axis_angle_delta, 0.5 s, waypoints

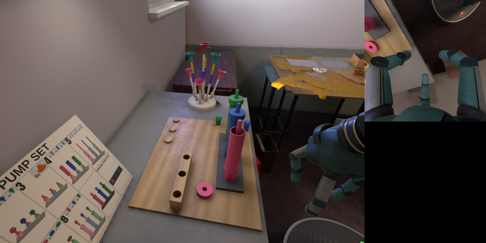R 341 324 187, 0 0 -100, -83 55 0, 69, tips 0 -43 152, 37 21 152, -37 21 153. Base. Camera 436 687 549, 44 -70 -56, -85 -53 -2

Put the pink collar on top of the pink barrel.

position: 0.0 0.0 0.0; rotation: 0.88 -0.43 -0.20 0.1; gripper: 6.9; thumb: 0.0 0.0 0.0; index: 0.0 0.0 0.0; middle: 0.0 0.0 0.0
base: 2.9 0.0 0.0
